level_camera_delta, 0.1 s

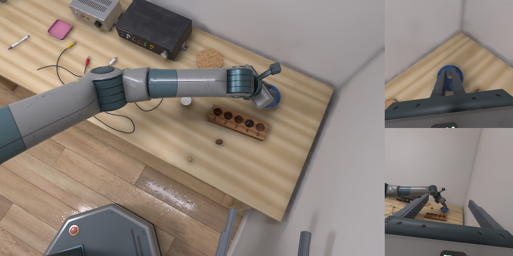R 138 540 -12, 29 8 95, 96 2 -29, 128. L 256 824 411, 55 78 30, 48 0 -88, 17. Camera 883, -1 95 32, 100 1 0

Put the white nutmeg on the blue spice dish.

R500500500500500500500 L500501501500500500496
